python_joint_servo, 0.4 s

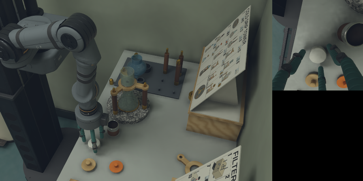R joints 84 -79 59 130 3 -10 26, 338 -179 790, 0 0 -100, 48 88 0, 68. Torso joints 828. Camera 726 -842 1852, -21 67 -72, 95 30 0
arm.servo_j([1.463, -1.376, 1.038, 2.263, 0.055, -0.181, 0.450])
arm.gripper.move(0.068)
torso.move(0.828)

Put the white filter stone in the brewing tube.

arm.servo_j([1.467, -1.380, 1.069, 2.249, 0.063, -0.204, 0.454])
